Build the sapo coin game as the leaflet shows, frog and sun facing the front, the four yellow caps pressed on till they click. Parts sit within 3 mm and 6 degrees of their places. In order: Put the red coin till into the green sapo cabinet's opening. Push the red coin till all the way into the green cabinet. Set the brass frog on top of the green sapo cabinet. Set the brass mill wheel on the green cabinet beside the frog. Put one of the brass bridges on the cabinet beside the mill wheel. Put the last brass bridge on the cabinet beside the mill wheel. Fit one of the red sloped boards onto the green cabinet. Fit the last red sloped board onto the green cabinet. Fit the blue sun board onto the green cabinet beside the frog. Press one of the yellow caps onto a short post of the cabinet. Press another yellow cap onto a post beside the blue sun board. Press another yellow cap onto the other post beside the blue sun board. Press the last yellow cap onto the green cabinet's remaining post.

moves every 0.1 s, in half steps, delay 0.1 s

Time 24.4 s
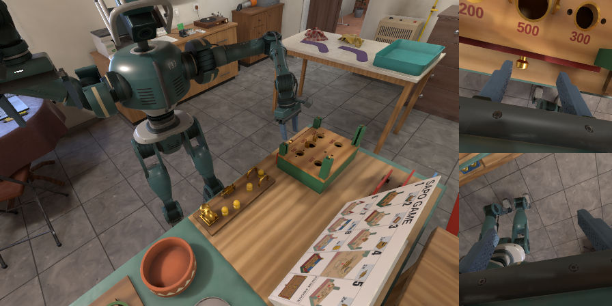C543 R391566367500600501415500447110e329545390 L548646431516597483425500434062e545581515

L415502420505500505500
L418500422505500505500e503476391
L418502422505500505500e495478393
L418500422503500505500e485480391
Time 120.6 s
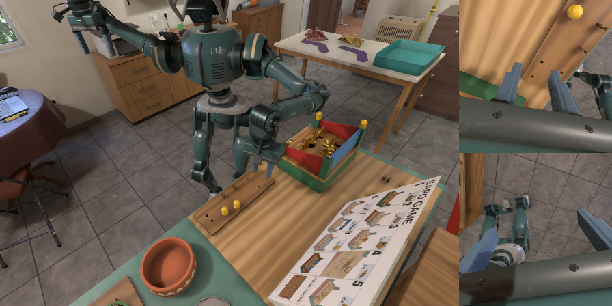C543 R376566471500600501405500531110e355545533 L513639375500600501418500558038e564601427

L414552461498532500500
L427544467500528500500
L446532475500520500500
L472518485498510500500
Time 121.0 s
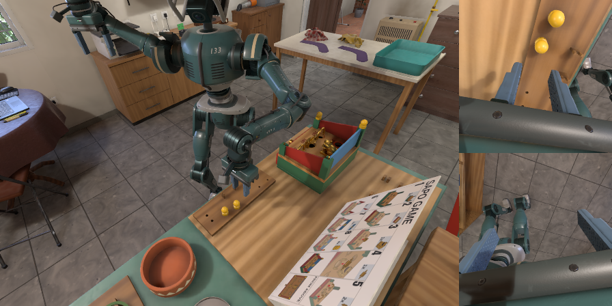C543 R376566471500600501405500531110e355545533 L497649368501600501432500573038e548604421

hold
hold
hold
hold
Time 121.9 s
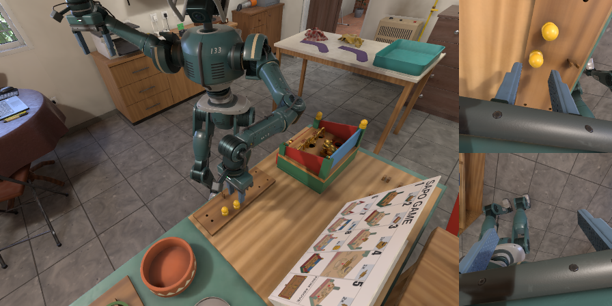C543 R376566471500600501405500531110e355545533 L495656366500600500433500575038e546607421

L498556498
L500550500e499514504
L500534500
hold
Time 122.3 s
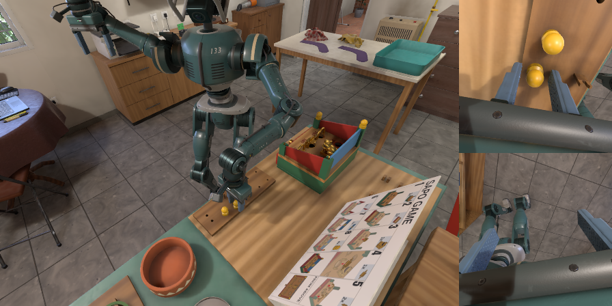C543 R376566471500600501405500531110e355545533 L495666366500600500433500575038e545610422

L500502500
L500500500
hold
L500500500500500500462
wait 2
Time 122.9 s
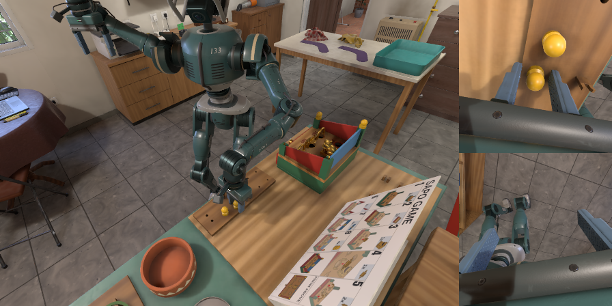C543 R376566471500600501405500531110e355545533 L495666366500600500433500575030e545611422

hold
hold
hold
L500488500
L500468500
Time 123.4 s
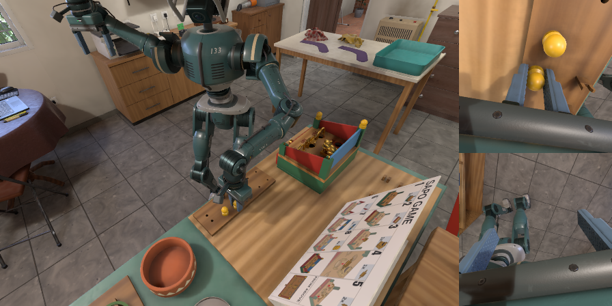C543 R376566471500600501405500531110e355545533 L495666366500600500433500575022e546610422

L509446502500494500500
L524430505500484500500
L541430508500474500500
L554446511500466500500
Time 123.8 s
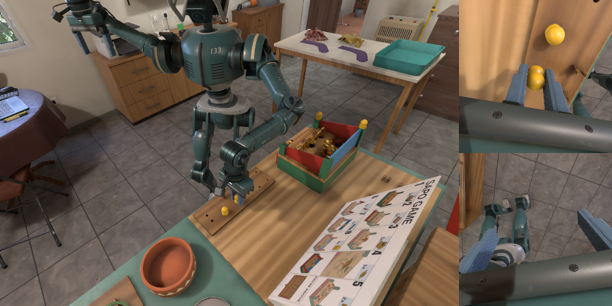C543 R376566471500600501405500531110e355545533 L498654367500600500428500569022e551606422

L560462512500462502500
L562468513502462502500
L562468511502462500500
L562468511500462500500
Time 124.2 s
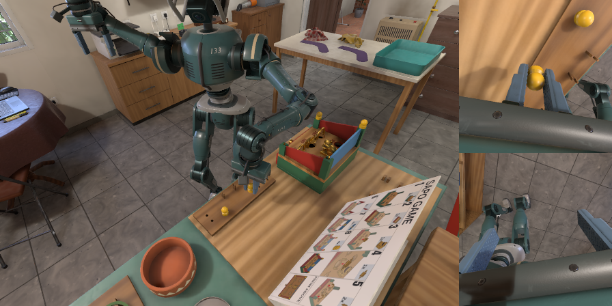C543 R377566471500600501405500531110e355545533 L511645369499600500412499547022e561604426

L562468513500460500500e548484522
L562468513500460500500e543482521
L562468511500462500500e539482520
L560468512500462500500
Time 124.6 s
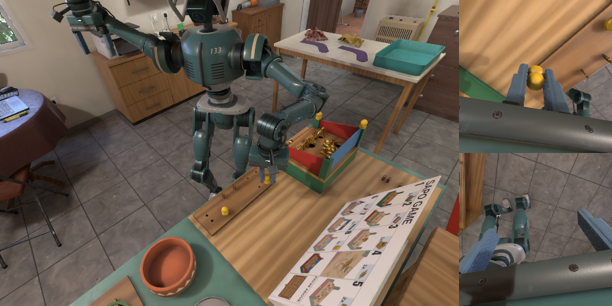C543 R377566471500600501405500531110e355545534 L525638372499600499402499519022e571600431

L562468513502460500500
L562468513502460500500
L562468511500462500500
L560468512500462500500
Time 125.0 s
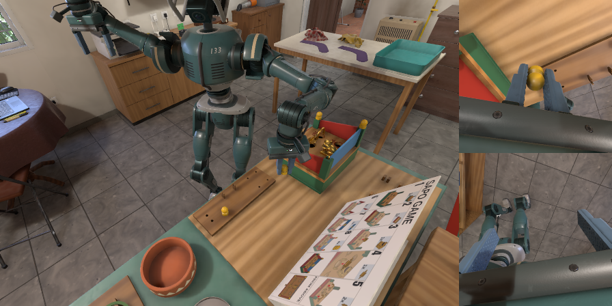C543 R376566471500600501405500531110e355545534 L539631375499600500401499486022e579597436

L562468513500462500500
L562468513500462500500
L562472511500462500500
L562478513500464498500
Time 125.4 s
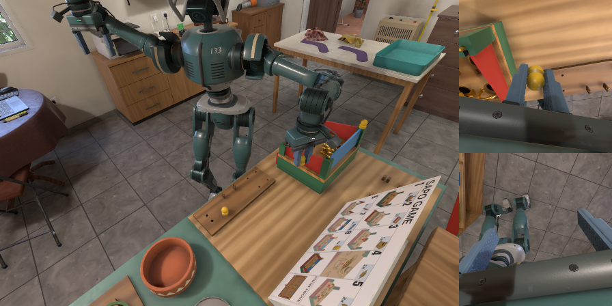C543 R377566471500600501405500531110e355545534 L551625377499600500407499462022e585595441

L562486513500466498500
L565494515500470500500
L562502513500474500500
L558508512500478500500
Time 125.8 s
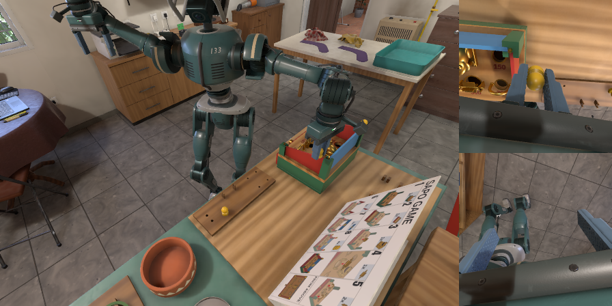C543 R376566471500600501405500531110e355545533 L565622380499600499419499441022e590593448

L541508510500484500500
L520504506
hold
hold
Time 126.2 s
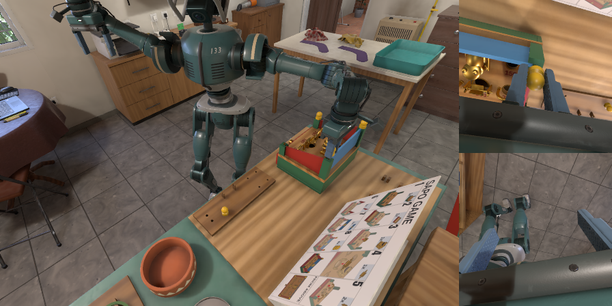C543 R377566471500600501405500531110e355545534 L572624382499600499425499433022e593592451

L500510500500500498500
L500520502
L500524502
L500520500
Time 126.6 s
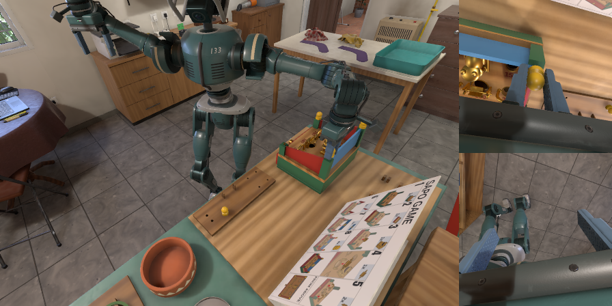C543 R376566471500600501405500531110e355545534 L572626382500600499425499433022e593593452

L500520500
L502520500
L502524500
L502532500
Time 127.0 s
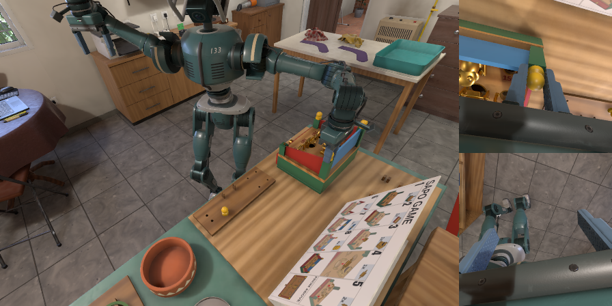C543 R376566471500600500405500531110e355545534 L572629382500600499425499433022e593593452

hold
L502534500
hold
hold
L502516500
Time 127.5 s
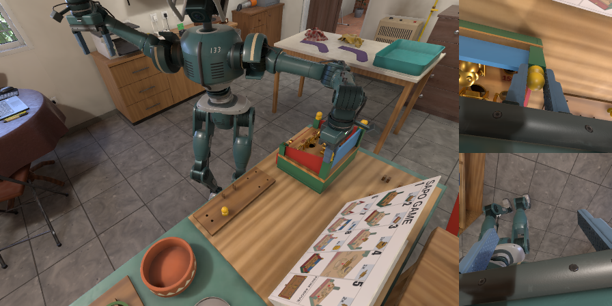C543 R376566471501600500405500531110e355545534 L572629382500600498425499433022e593593452

L502500500
L502496500
hold
hold
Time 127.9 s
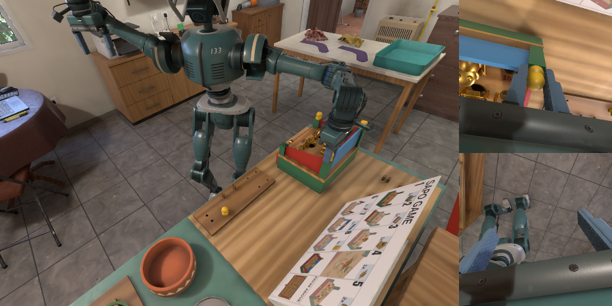C543 R376566471500600501405500531110e355545533 L572629382500600499425499434022e593593452

hold
L502496500500498498516
hold
L500496500500500500500
hold
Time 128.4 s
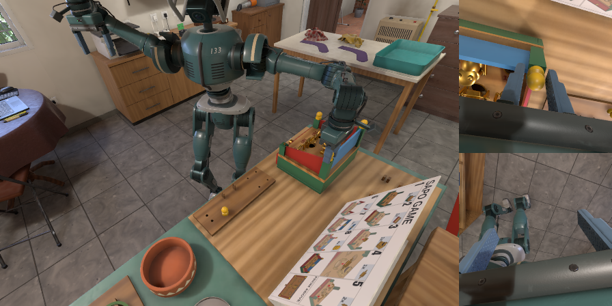C543 R377566471500600500405500531110e355545533 L572629382500600499426500433038e593593452

L500496500
L500474500
L496450499500502500500
L476448495500512500500
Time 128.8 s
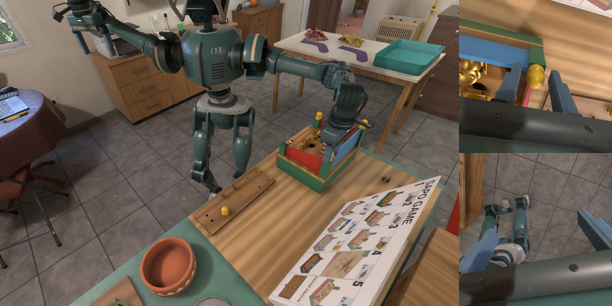C543 R377566471500600501405500531110e355545533 L572625381500600499426499433038e592593450

L453462490502524500500e477496468
L437484485502532500500e472498463
L431502482500536500500e472504467
L431516482500538500500e473508471
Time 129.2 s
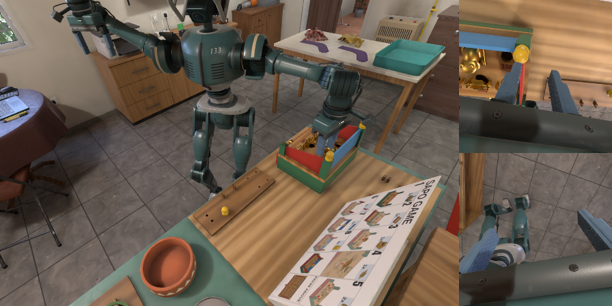C543 R376566471500600501405500531110e355545533 L562618379500600500415500448038e587592443

L429522483500538500500
L429526483500536500500
L429530483500536500500e469502470
L429530483500538500500e470502474
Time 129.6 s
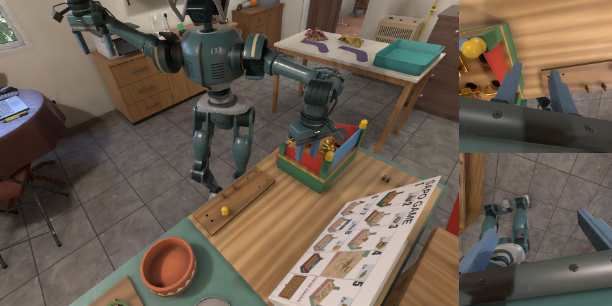C543 R376566471500600501405500531110e355545533 L544624375500600500403500477038e580594437

L431530482500538500500e465502471
L431532482500536500500e461508470
L428530481500536502500
L429532483500536502500
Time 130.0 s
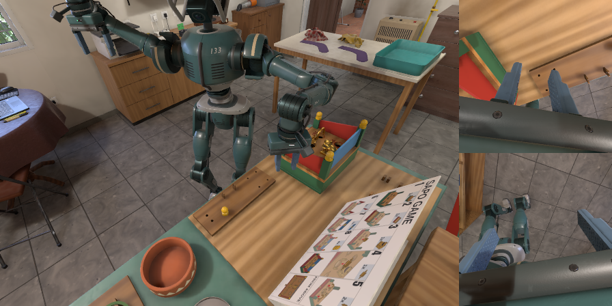C543 R377566471500600501405500531110e355545533 L531629372500600500400500501038e572596430

L429532483500538500500
L431532482500538500500
L429530483500536500500
L429532483500536500500
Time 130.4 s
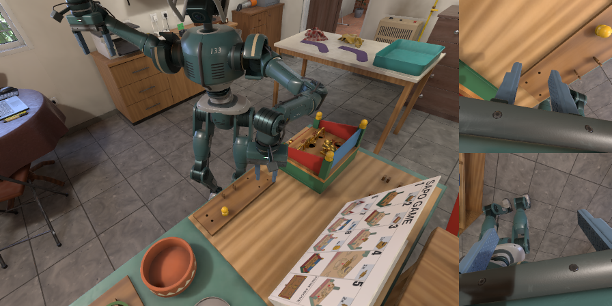C543 R376566471500600501405500531110e355545533 L516636368500600500404500529038e561598425

L431532482500536500500
L431532482500538500500
L429530483500538500500
L429530483498536500500
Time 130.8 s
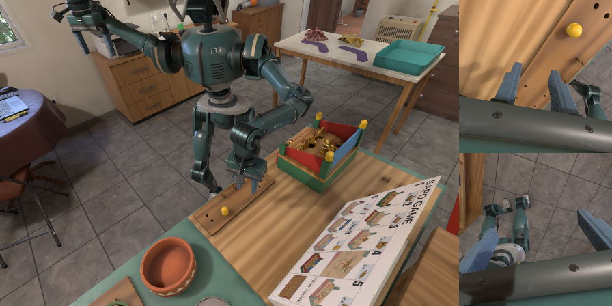C543 R377566471500600501405500531110e355545533 L501643364500600501416500554038e547600420

L433528484498534500500
L446524485500530500500
L459518488500522500500
L476510495498512502500
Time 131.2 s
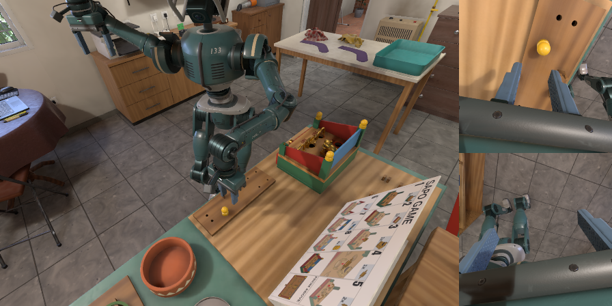C543 R376566471500600501405500531110e355545533 L488649361501600500431500572038e535601418

hold
L500500500500500500500
hold
hold
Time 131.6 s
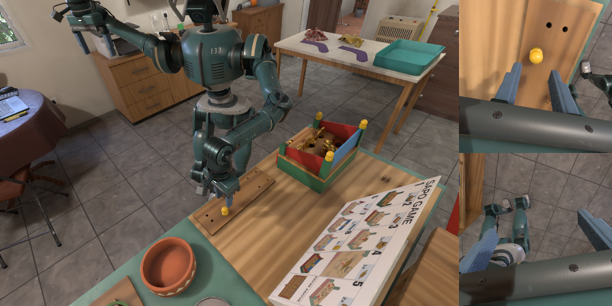C543 R377566471500600501405500531110e355545533 L486649361500600500433500575038e534601418

L498522498
L495546497
L495560497
L497558497
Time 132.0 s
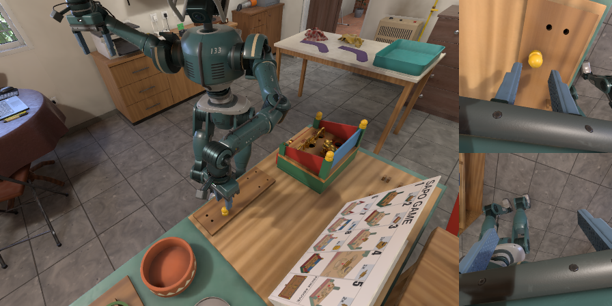C543 R376566471500600501405500531110e355545533 L485657360500600500433500575038e532605419

L500552498
L500542500e497510503
L500524500
L502508500
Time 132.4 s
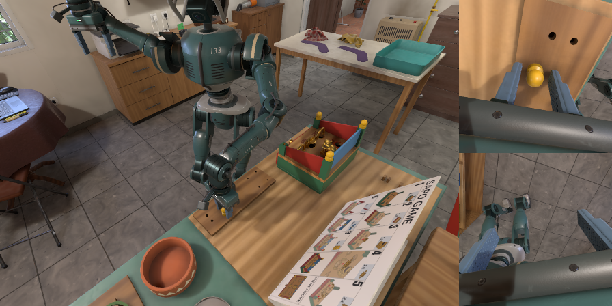C543 R376566471500600501405500531110e355545533 L484666360500600500433500574038e531607419

hold
hold
L500500500500500500462
hold
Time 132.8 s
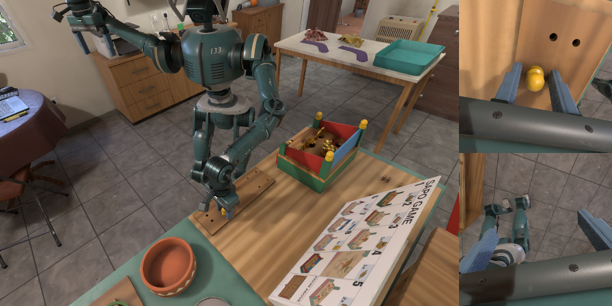C543 R376566471500600501405500531110e355545534 L485666360500600500433500574030e531607419

hold
hold
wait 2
L500496500
L500480500
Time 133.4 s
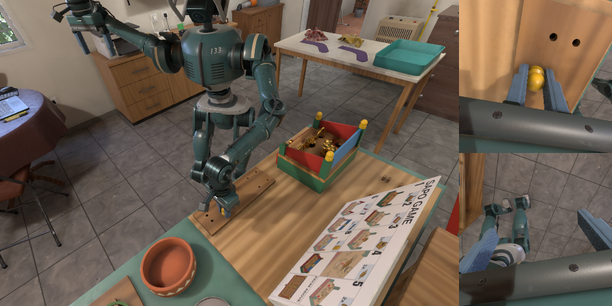C543 R376566471500600501405500531110e355545533 L485666360500600500433500574021e531607419

L502460502
L510442510500496500500
L520434524500490500500
L540438545500482500500
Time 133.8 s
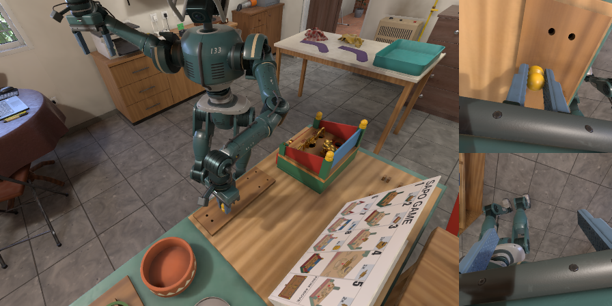C543 R376566471500600501405500531110e355545533 L486657362500600500432500573021e537604419

L557452564502474500500
L565464574502470502500
L565468574502470502500
L565468576502470500500e592490537
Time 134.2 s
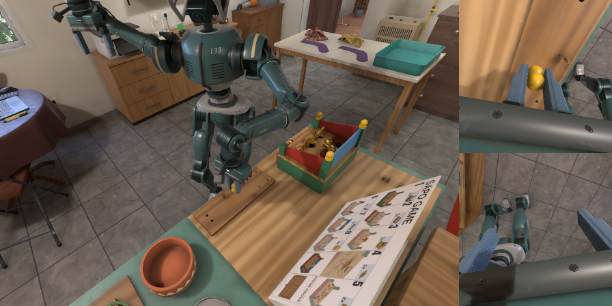C543 R377566471500600501405500531110e355545533 L498647375499600499419500559021e558604424

L565468576502470500500
L567466576502470500500
L567466574502470502500
L567466574502470502500
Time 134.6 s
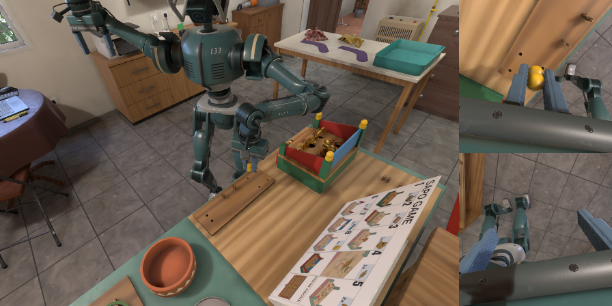C543 R376566471500600501405500531110e355546533 L512639391500600499408500540021e576601434

L567468574502470500500
L568472569502472500500
L569478563502472500500
L568490551502476500500
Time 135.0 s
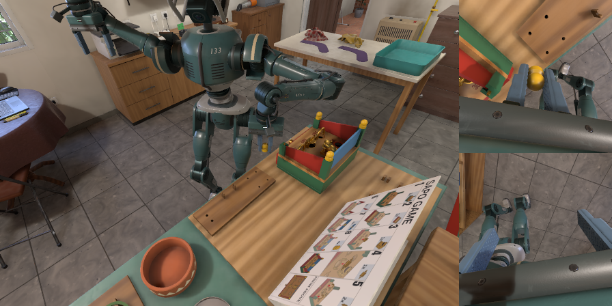C543 R376566471500600501405500531110e355546533 L527633406500600499402500520021e590595448

L567500537500482500500
L560506524500486502500
L550508516500490502500
L530506508500494500500
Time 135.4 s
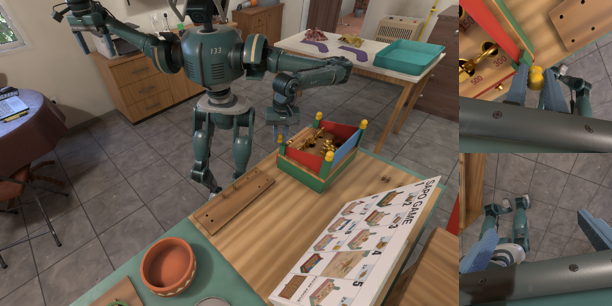C543 R377566471500600501405500531110e355546533 L541633413499600499400499507021e599589462

hold
hold
hold
L500510500502500500500
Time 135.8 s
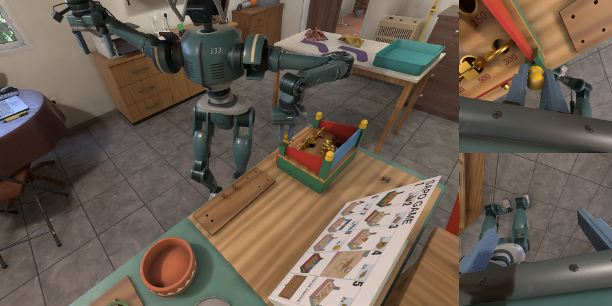C543 R376566471500600501405500531110e355546533 L543634413499600499400499505021e600589463

L500522500502502500500
L500524500
L500522500
L500520500
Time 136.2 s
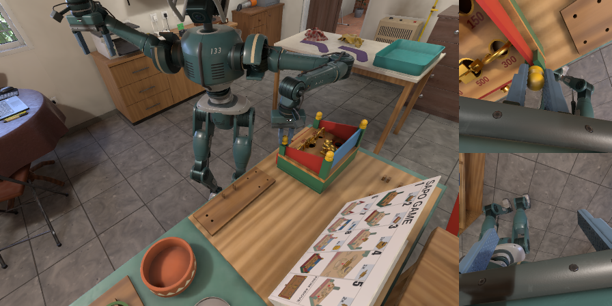C543 R376566471500600501405500531110e355546533 L543638413500600500400500506021e600589463

L502520500
L502524500
L500532498
L500534498
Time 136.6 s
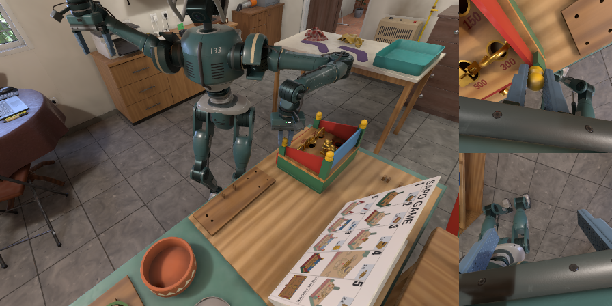C543 R376566471500600500405500531110e355545533 L543639414500600499400500506021e600589464

hold
hold
L500516500
L500500498
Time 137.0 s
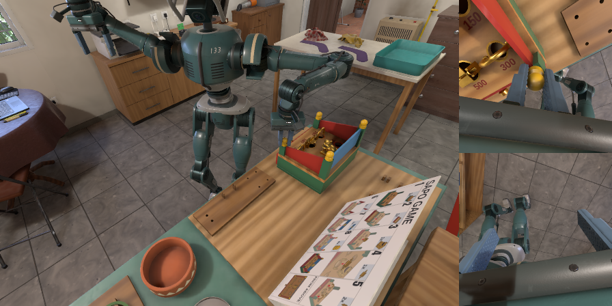C543 R376566471500600500405500531110e355546534 L543639413500600499400500506021e600589463

L500496498
hold
hold
hold
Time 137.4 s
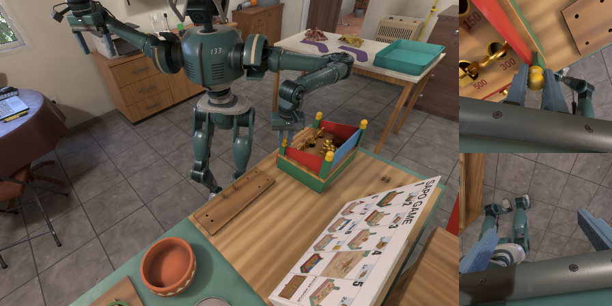C543 R377566471500600501405500531110e355546533 L543639414500600500400500506021e600589463

L500496498500500500523
hold
hold
hold
hold
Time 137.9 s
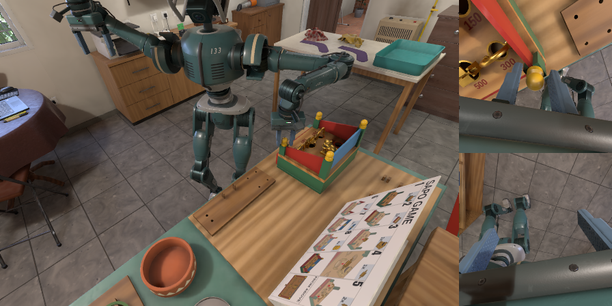C543 R376566471500600501405500531110e355545533 L543639413500600500400500506044e600589463

hold
L500496500
L500470500
L496442501
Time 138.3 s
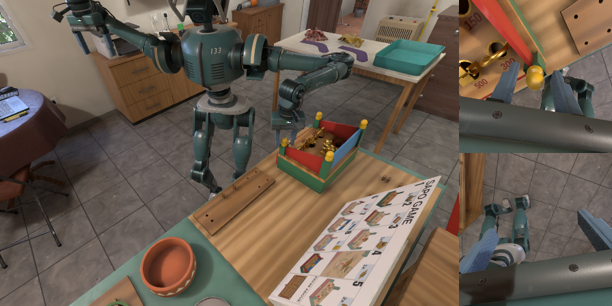C543 R377566471500600501405500531110e355546533 L543636413500600500400500506044e600589463

L472428510
L445430520
L420440527e463510432
L409452532
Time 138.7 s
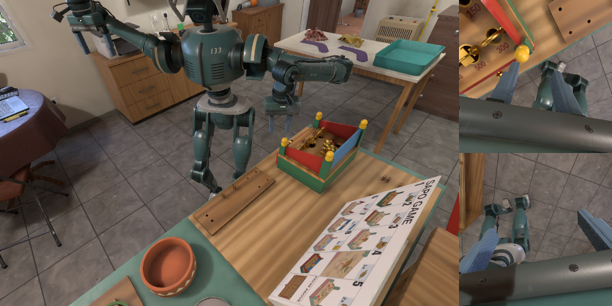C543 R377566471500600501405500531110e355545533 L530620418500600499400500506044e595591454

L418462528
L437474522e462494449
L466486513e480486476
L489494504
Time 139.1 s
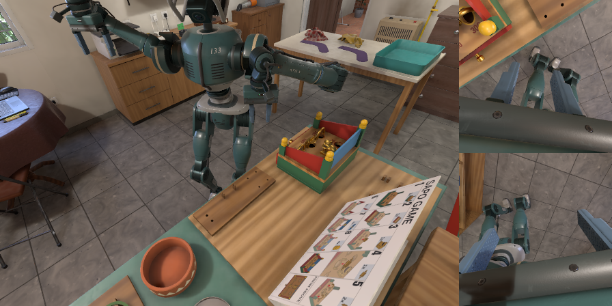C543 R376566471500600501405500531110e355546533 L519615422500600499400500506044e586590442

hold
hold
hold
hold
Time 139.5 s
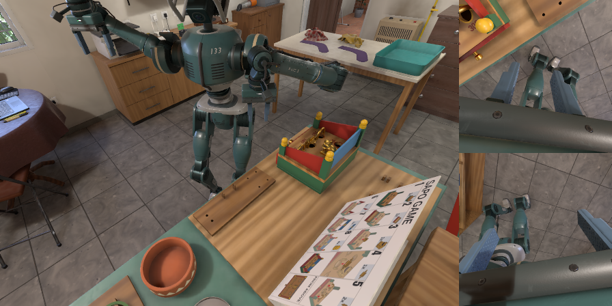C543 R376566471500600501405500531110e355546533 L519615422500600500400500506044e586590442

hold
hold
hold
hold
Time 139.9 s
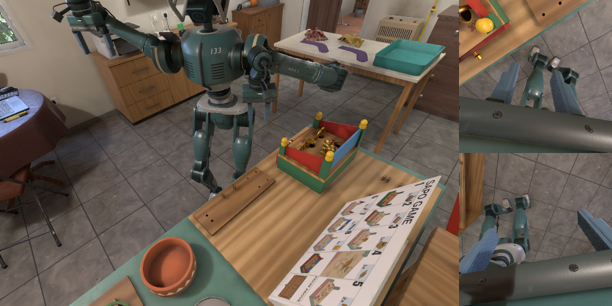C543 R376566471500600501405500531110e355546533 L519615422500600500400500506044e586590442

hold
hold
hold
hold
